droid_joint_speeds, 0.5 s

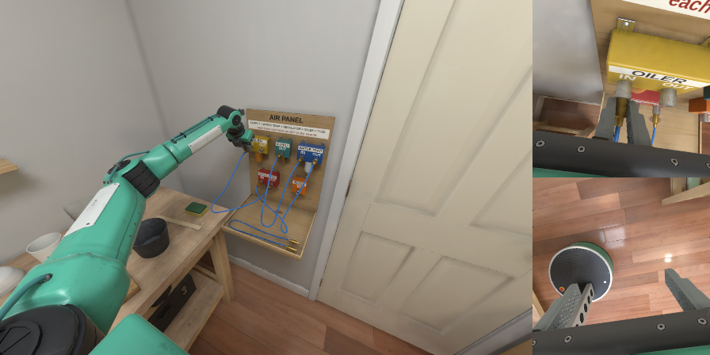R joints 6 137 -17 129 126 -58 18, 370 -443 306, 0 0 -100, 0 -100 0, 110. L joints 87 49 -68 67 71 -74 16, 813 461 337, 57 0 -82, 1 -100 1, 14. Torso joints 714. Base. Head 26 32. Camera 135 39 668, 77 37 -52, 43 -90 0

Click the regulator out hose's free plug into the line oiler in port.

[0.01, 0.00, -0.01, 0.00, 0.00, 0.00, 0.00, 0.00, 0.00, 0.01, 0.00, 0.01, 0.00, 0.00, 0.01, 0.73, 0.000, -0.001, 0.000, 0.001, 0.00, 0.00]
